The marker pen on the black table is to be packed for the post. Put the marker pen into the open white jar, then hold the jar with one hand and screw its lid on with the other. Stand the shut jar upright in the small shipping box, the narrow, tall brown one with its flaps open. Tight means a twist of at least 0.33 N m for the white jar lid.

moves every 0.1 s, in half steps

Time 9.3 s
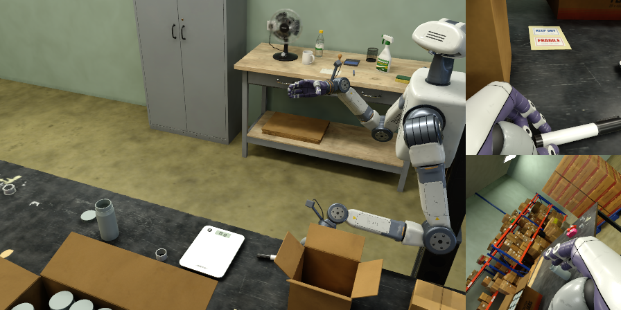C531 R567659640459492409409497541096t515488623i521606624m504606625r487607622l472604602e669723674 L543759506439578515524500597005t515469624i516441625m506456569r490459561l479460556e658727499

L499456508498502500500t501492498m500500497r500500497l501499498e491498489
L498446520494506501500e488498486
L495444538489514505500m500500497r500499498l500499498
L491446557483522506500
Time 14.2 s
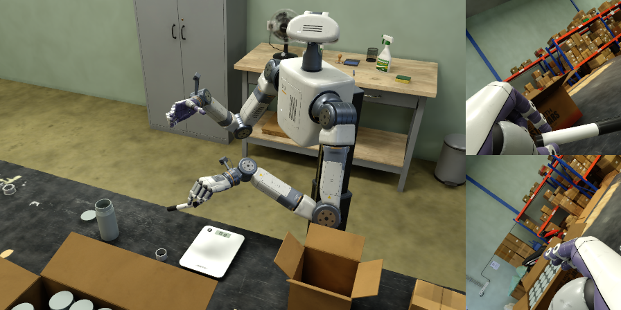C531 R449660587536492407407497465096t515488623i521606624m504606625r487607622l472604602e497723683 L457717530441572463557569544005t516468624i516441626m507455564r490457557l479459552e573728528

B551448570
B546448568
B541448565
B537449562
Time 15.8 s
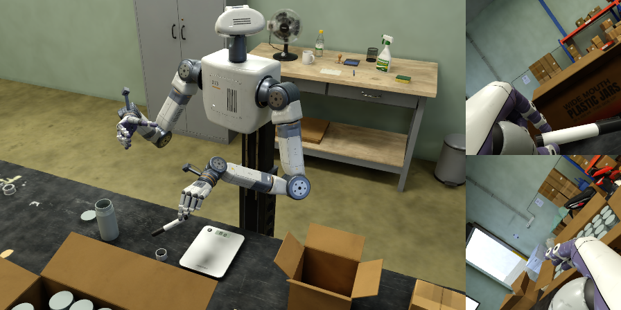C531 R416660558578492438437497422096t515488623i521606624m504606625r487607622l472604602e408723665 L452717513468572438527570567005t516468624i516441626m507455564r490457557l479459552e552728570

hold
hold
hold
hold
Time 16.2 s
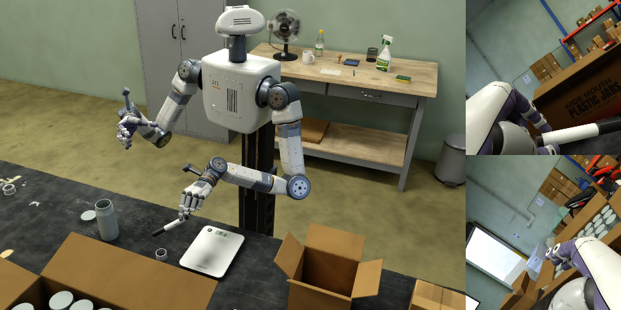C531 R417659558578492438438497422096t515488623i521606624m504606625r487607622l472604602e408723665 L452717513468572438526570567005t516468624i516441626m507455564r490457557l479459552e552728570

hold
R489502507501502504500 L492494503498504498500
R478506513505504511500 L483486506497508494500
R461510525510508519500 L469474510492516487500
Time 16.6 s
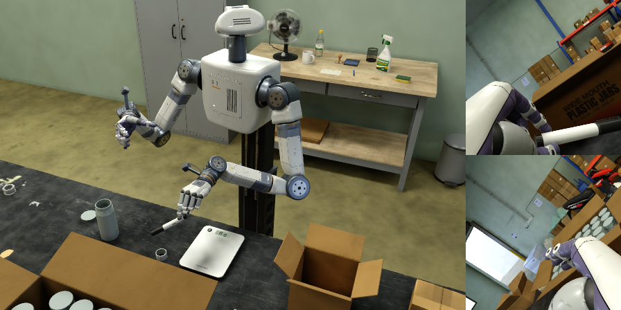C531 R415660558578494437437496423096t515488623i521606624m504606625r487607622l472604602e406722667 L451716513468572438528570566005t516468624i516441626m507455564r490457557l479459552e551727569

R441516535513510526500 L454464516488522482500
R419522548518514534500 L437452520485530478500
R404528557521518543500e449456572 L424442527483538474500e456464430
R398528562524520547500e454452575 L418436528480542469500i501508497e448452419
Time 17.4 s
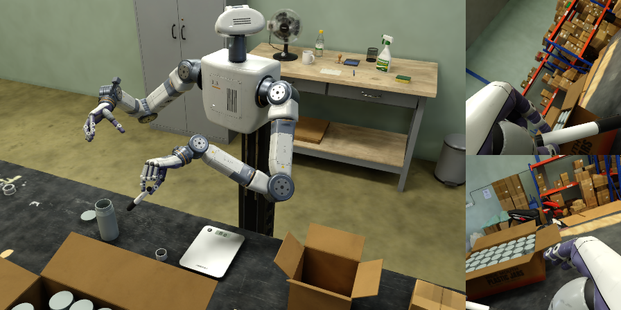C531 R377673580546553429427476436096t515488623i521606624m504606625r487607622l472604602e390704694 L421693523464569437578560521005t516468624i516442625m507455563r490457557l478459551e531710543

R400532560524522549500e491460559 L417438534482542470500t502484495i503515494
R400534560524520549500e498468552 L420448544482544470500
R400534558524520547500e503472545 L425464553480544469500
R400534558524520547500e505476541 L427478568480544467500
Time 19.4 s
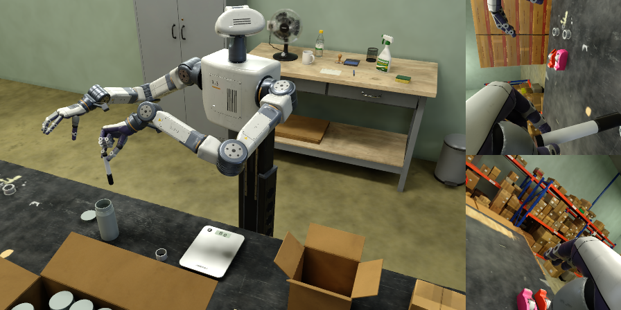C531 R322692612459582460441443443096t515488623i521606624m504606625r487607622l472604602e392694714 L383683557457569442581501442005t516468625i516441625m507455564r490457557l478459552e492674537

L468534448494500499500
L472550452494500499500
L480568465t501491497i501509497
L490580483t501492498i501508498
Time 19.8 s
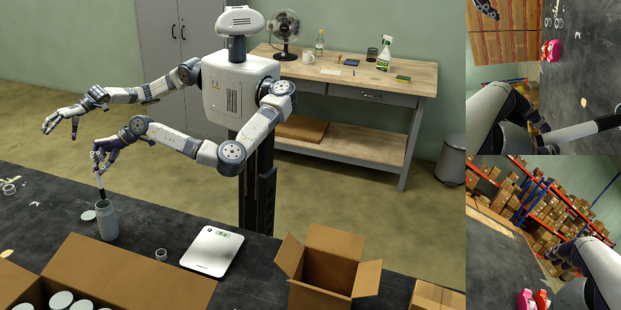C531 R322692612459582460441443443096t515488623i521606624m504606625r487607622l472604602e392694714 L376693547458567439581498442005t516468624i516441625m507455564r490457557l478459552e492677538

L497588496i501507498
L500590500
L500584500t500493498
L500578500
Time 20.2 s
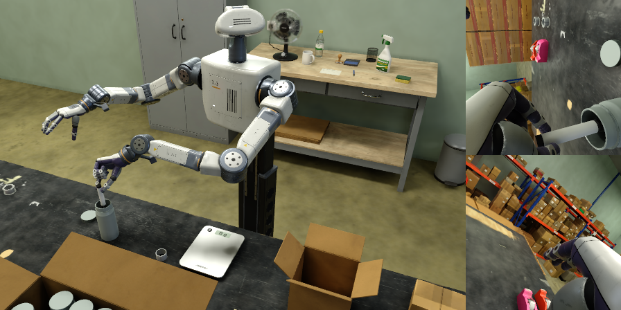C531 R322692612459582460441443443096t515488623i521606624m504606625r487607622l472604602e392694714 L376711546458567439581498442005t517468624i516441626m507455564r490457557l478459552e494686541

L500564500
L502550502
L502532500e503510504
L500518500e502502500
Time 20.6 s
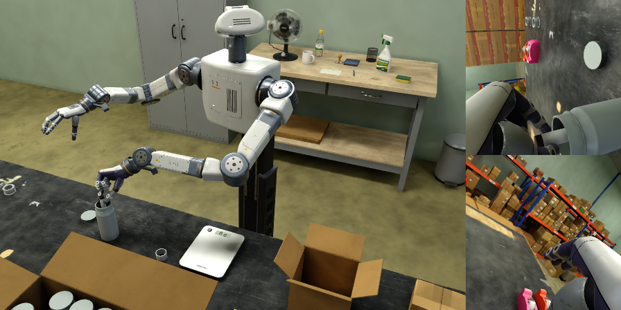C531 R322692612459582460441443443096t515488623i521606624m504606625r487607622l472604602e392694714 L376722546458567439581498442005t516468624i516441626m507455564r490457557l478459552e495691543

L500510498
L500506500
hold
hold
hold
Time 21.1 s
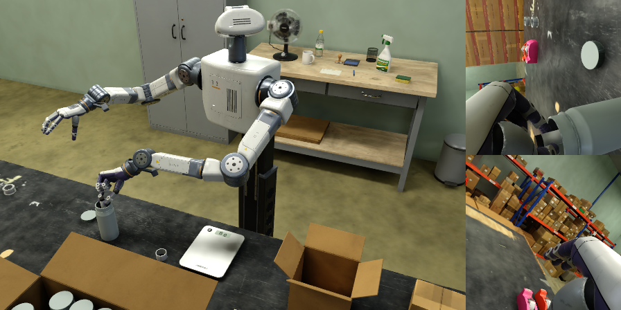C531 R322692612459582460441443443096t515488623i521606624m504606625r487607622l472604602e392694714 L376723546458567439581498442005t516468624i516441626m507455564r490457557l478459552e495691543

Lt500496499i501504499
Lt501500500i500501500
Lt500502500i500498500
Lt500504500i499496500
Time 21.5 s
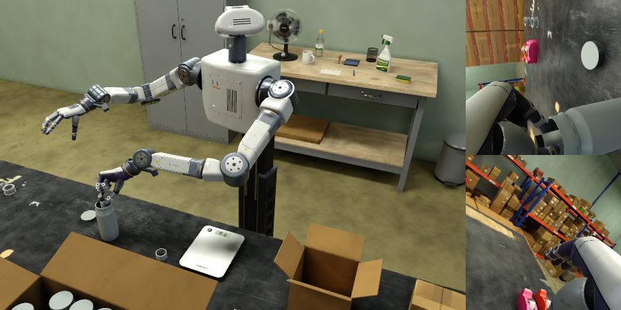C531 R322692612459582460441443443096t515488623i521606624m504606625r487607622l472604602e392694714 L376723546458567439581498442007t517470625i516440626m507455564r490457557l478459552e495691543

Lt499510500i499488500m500500502r500500502l500500501
Li499489500m500502504r500502503l501502503
Lt499504500m500501503r500503504l500501502
Lm500502505r500502504l501502504
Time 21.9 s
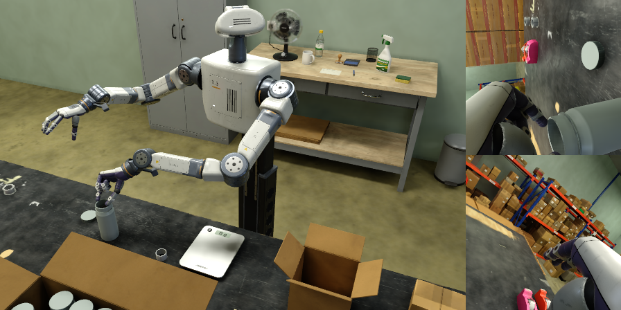C531 R322692612459582460441443443096t515488623i521606624m504606625r487607622l472604602e392694714 L376723546458567439581498442021t515478625i515428626m507457567r490460561l478460554e495691543

Lm500500506r500501503l501502503
Li501501500m500500506l501502503
R500504496 L500496500r500500502l500500502
R503508490500498498500 L500490500i500501500r500500502
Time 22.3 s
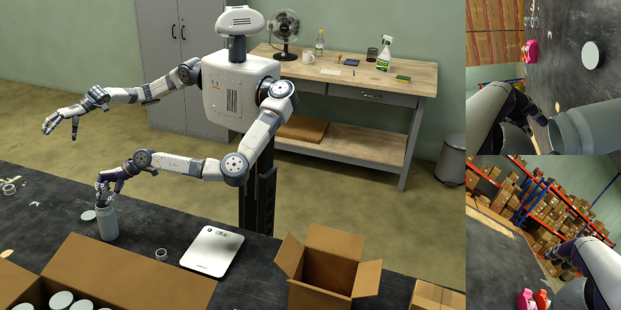C531 R322692612459582460441443443096t515488623i521606624m504606625r487607622l472604602e392694714 L376723546458567439581498442020t515478625i515429626m507457573r490460563l479462557e495691543

R509520477501498492500 L500480498r500500502
R515532464500496486500 L502470498l500500501
R523546446500494482500 L505464495506498503500r500499501l500500501
R532558433503492478500 L511462491514494504500
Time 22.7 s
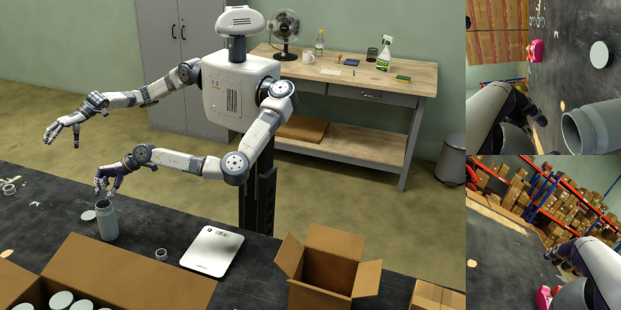C531 R326700603469586459437449441096t515488623i521606624m504606625r487607622l472604602e390695710 L377717546458568440582500442019t515478625i515429626m507457574r490460565l478461559e495689542

R540566422503492474500e490532438 L518468482524488503500
R546570419505492474500e495538429 L527476475534484504500
R551570418509492475500e497536427 L534488468541482507500
R552568420511492477500e499530427 L539498464545480510500
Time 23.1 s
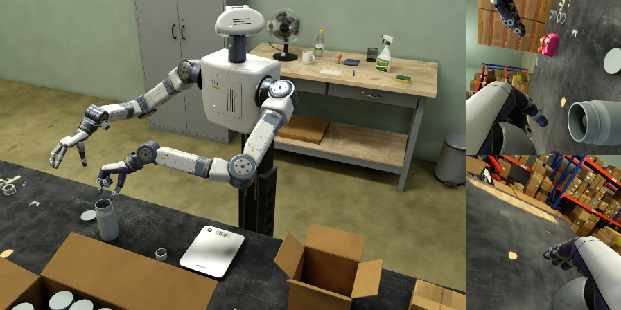C531 R336714587488592462433464435096t515488623i521606624m504606625r487607622l472604602e389702696 L383713541461580454587516454019t515478625i515429626m507457574r490460566l478461559e501689539

R552570426515492480500e501528426 L541504463549478508500
R551574432518494482500e501522428 L543504463551476508500
R543576443526498487500e490504434 L541504463549476508500
R532578454531502490500e484494436 L543506463549476508500
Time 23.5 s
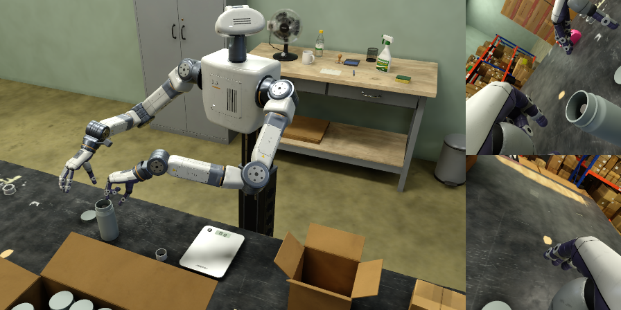C531 R346728575499596474432480429096t515488623i521606624m504606625r487607622l472604602e388706682 L390714535462589475591532475019t515478625i515429626m507457574r490460566l478461559e510695537

R518572466533504496500e483488441 L543508463549478508500
R509566479532506500500e484484448 L543508463549478508500
R503550488526506501500e485482460 L541508463549476510500
R499532496518504502500e487486472 L543508465551476510500
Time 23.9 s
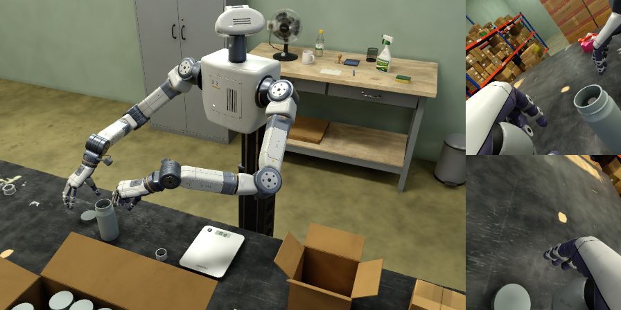C531 R348742571501600497429498430096t515488623i521606624m504606625r487607622l472604602e385703671 L400716527457590504590542507019t515478625i515429626m507457574r490460566l478461559e520700537

R498516500510502501500e492492485 L538512470551476508500
Re497496494 L529514473549478508500
R500502500 L518522482549478508500
L505530493549476508500
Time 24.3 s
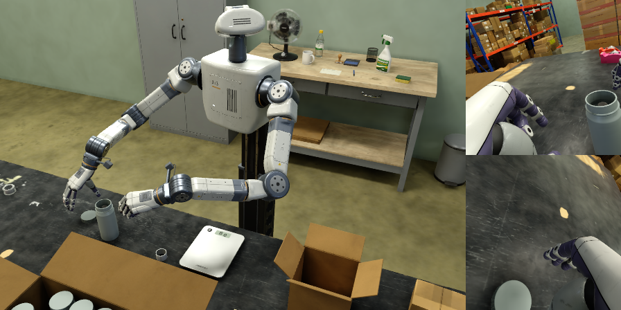C531 R348743571500600500429500430096t515488623i521606624m504606625r487607622l472604602e384702669 L405719524450582527584540536019t515478625i515429626m507457574r490460566l478461559e527706540

L492536503549476508500
L483542510549476508500
L478544515549478508500
L477546519549478508500
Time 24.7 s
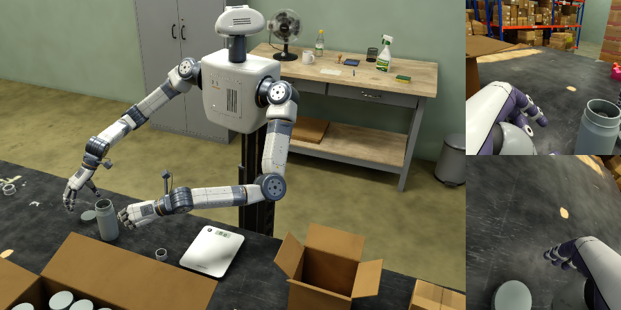C531 R348744571500600500429500430096t515488623i521606624m504606625r487607622l472604602e384702669 L401727527440566545574526561019t515478625i515429626m507457574r490460566l478461559e525713547

L477544519547478510500
L478544517547476510500
L480540516541478507500
L482534514536484504500
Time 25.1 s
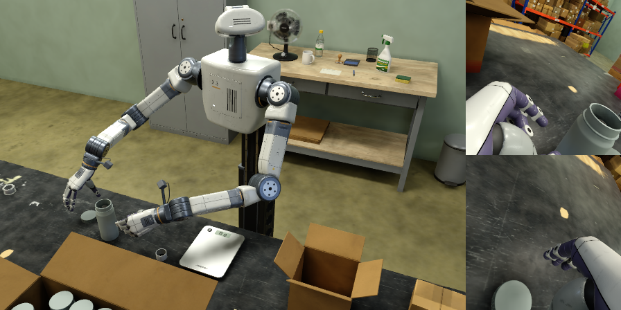C531 R348744571500600500429500430096t515488623i521606624m504606625r487607622l472604602e384702669 L396735530429546553563508578019t515478625i515429626m507457574r490460566l478461559e522719557

L487526510528488503500
L491518507518492504500
L495510505510494503500
hold
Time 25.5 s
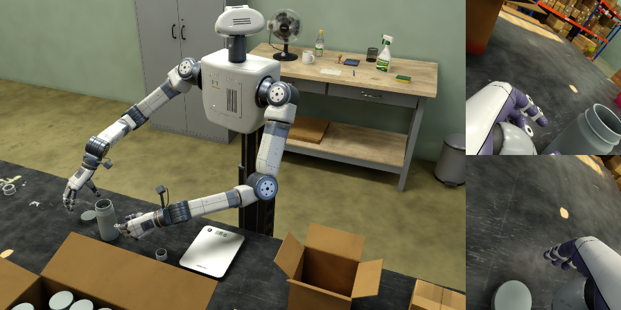C531 R348744571500600500429500430096t515488623i521606624m504606625r487607622l472604602e384702669 L395737532425538554558500581019t515478625i515429626m507457574r490460566l478461559e520721561

hold
hold
Rr500499500
Ri501500500m501500500r500480501l501492504
Ri502500500m502500500r501448487l503463506
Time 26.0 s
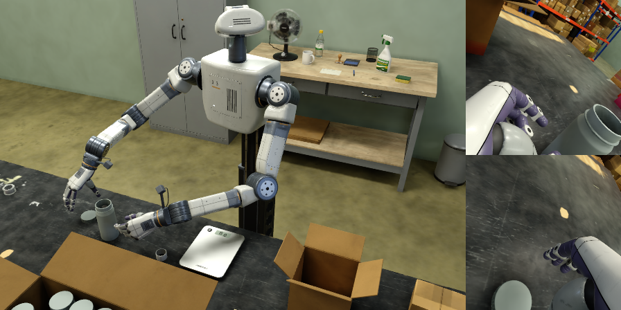C531 R348744571500600500429500430096t515488623i522605624m504606625r488594623l472599605e384702669 L395737532425538554558500581019t515478625i515429626m507457574r490460566l478461559e520721561

Ri502500500r502437457l507439486
Rr502458447l506447460
Rr502486461l505473456
Rr501499487l501496474
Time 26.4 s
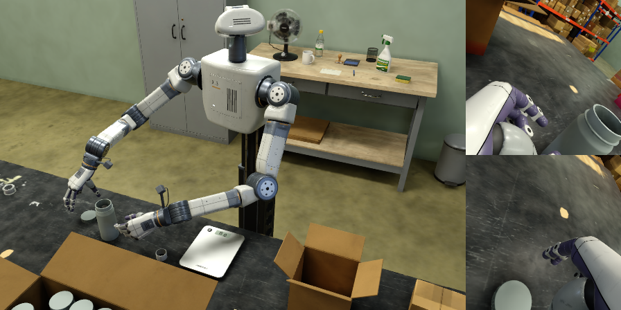C531 R348744571500600500429500430096t515488623i523606624m506606625r490540569l479538567e384702669 L395737532425538554558500581019t515478625i515429626m507457574r490460566l478461559e520721561

Rr500500498l500500491
Rr500500498
Rr500501497l500500498 Lt500504501i500495501m499500505
Rr500500498l500500498 Lt499514502i502486502m498495523
Rr500500499 Lt500526500i505475500m497474542
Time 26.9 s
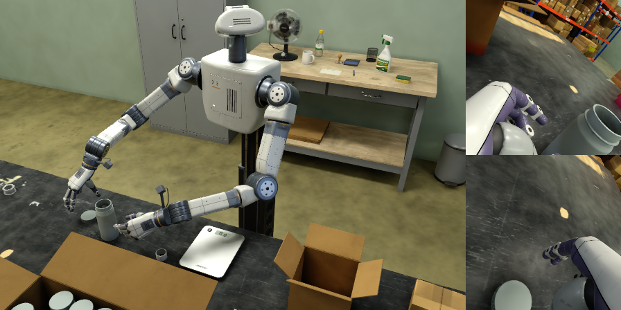C531 R348744571500600500429500430096t515488623i523606624m506606625r490540567l479538562e384702669 L395737532425538554558500581023t515480625i515426626m506457577r490460566l478461559e520721561

Rr500500499l500500498 Lt500528498i505473498m500450545
Lt500521497i506481497m501444527
Li504490498m501465508
Lt500504499i503497499m501482499
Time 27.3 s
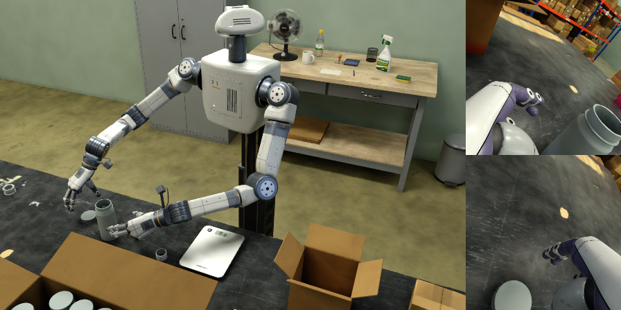C531 R348744571500600500429500430096t515488623i523606624m506606625r490540566l478539560e384702669 L395737532425538554558500581096t515511623i523395624m506401626r490460566l478461559e520721561

hold
R500502500t500505501i501493501m500495500 Lt500496501i501506501m501504500
R500512500i501492501 L491504507i500504500m500505500
R502524500t500504501m500495500 L480510514t500494501i500502500m500505500
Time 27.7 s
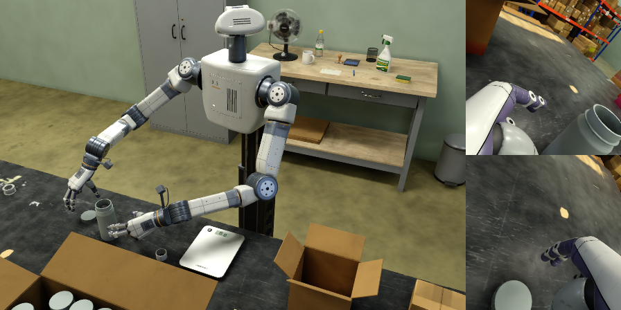C531 R348744571500600500429500430094t515492624i524599625m506603625r490540566l478539560e384702669 L394737532425538554558500581092t515509624i524403627m506400625r490460566l478461559e519721561

R502538500t500505500i500498500m500495500 L463516526t500495500i500498498m500503500
R502548498t500505501i500499500m500499500 L449522534i500496498
R502556498t500511502i499495501m500496501r500500498l501501498 L443526539
R502552500t500501500i499500500m501498500r500501500l500501500 L445526538500498498500t500497501i500493498m500501500
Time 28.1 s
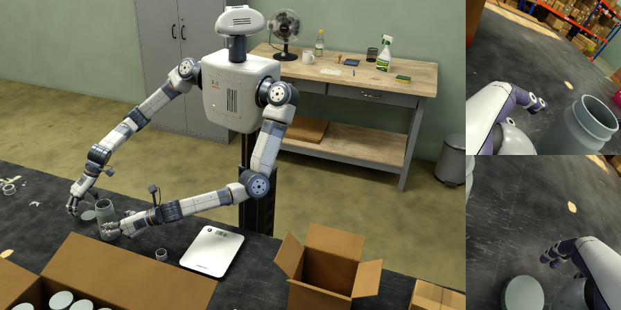C531 R348752570500600500429500430087t515497625i524597625m506599625r490540566l478539560e386705668 L387741537425538554558500581085t515504624i523405627m506402625r490460566l478461559e511720565

R502542500t500498499i500501500r500500501 L454522531t500493501i500495499m500504500r500500499l501499499e461486507
R502528500r500500501l500500501 L465516524t500501500i501497498m500501500r500500501l501500500e473484493
R500518500 L480512514m500499500r500500501e485488492
R500512500 L491508507t500504499i501501499l500500501
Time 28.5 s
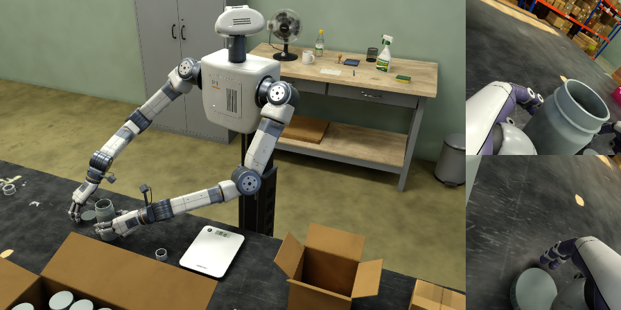C531 R349760570500600500429500430086t515496624i524597626m507597625r490540566l479539560e388706668 L378745544425539553558500582084t515502625i524402626m506404625r490460566l479461559e505718565

L496504503
L498502502i500501500
R500500500
hold
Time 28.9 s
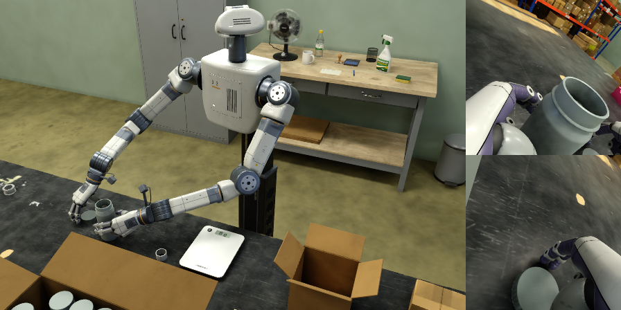C531 R348761570500600500429500430086t515496624i524597626m507597625r490540566l479539560e388707668 L377746544425539553558500582085t515504624i524403625m506403625r490460566l479461560e504717565

hold
Rt500506500i500496500m500495500 Lt500493500i500505500m500505500
hold
Rt500506500i500496500m500495500 Lt500494500i500504500m500505500
Rt500506500i500496500m500495500 Lt500494500i500505500m500505500
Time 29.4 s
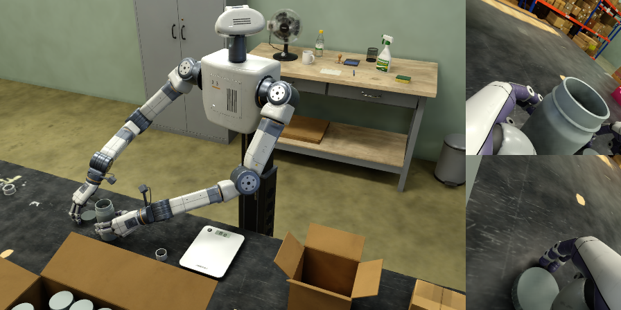C531 R349761570500600500429500430076t515502624i524593626m507592625r490540566l479539560e388707668 L377746544425539553558500582074t515497624i524408625m506408625r490460566l479461560e504717565

Rt500506500i500496500m500495500 Lt500494500m500505500
Rt500506500i500496500m500495500 Lt500494500i500505500m500505500
Rt500505500i500496500m500495500 Lt500495500i500505500m500505500
Rt500505500i500496500m500495500 Lt500495500i500505500m500505500
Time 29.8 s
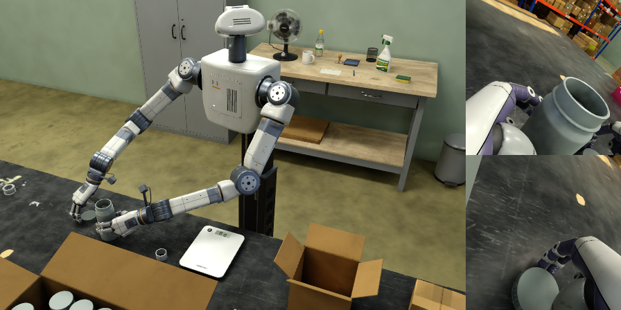C531 R349761570500600500429500430063t515509624i524588626m507586625r490540566l479539560e388707668 L377746544425539553558500582062t515491624i524413625m506413625r490460566l479461560e504717565

Rt500505500i500496500m500495500 Lt500500501i500505500m500501500
Ri500496500m500495500 Lt500492500i500502500m500503500r500500499
Rt500499500i500496500m499500500 Lt501478498i499508500m500509499r500500497l500500498
Ri500501500m500501500 Lt502465493i499514499m500515497
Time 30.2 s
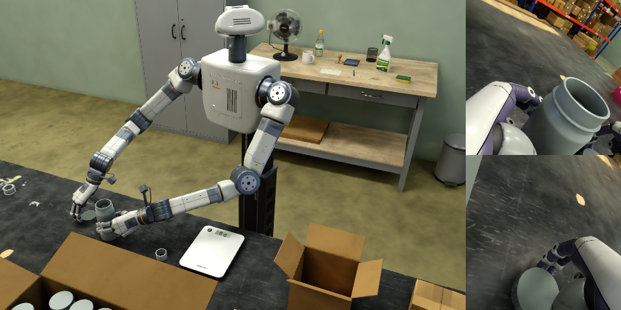C531 R349761570500600500429500430059t515510624i524584626m506583626r490540566l479539560e388707668 L377746544425539553558500582059t515489625i524415626m506415625r490459565l479461559e504717565

Rt500513499i500496500m500494499r500500499l500500499 Lt502464492i499517498m500517496r500500497l501500497
Rt501528496i499489499m500487497r500500497l500500497 Li499519498m500519496r500500497
Rt502536492i499482498m499482496l501500497 Li498519498l501499497
Rr500500497 Lt503465491r500500497
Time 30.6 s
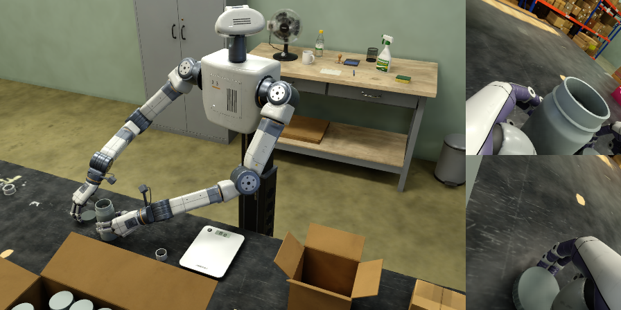C531 R349761570500600500429500430055t515514624i524583626m506583625r490540563l479539557e388707668 L377746544425539553558500582058t515488625i524415625m507415625r490460561l479460555e504717565

R500496500i498481497m500480495r500500497l501501498 Lr500500497l500500498
R500490500t503534492l501500498 Ll500500498
R500478500500498500500r500500497l500500498 Lr500499497l500500498
R500466498t503535491r500500497l500500498
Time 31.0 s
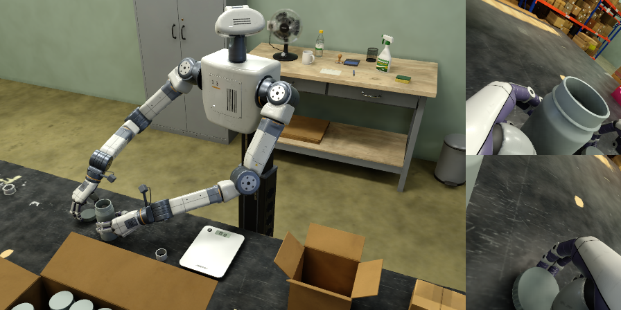C531 R349758570500600500429500429054t515513625i524582625m506582625r490540560l479540555e387706668 L377746544425539553558500582058t515488624i524415625m507415625r491459558l479460553e504717565

R501448490500494500500 Ll500499498
R505430478500488500500r500501497l500501498 Lr499499499
R506416467500480500500e468456480
R508406455500474500500
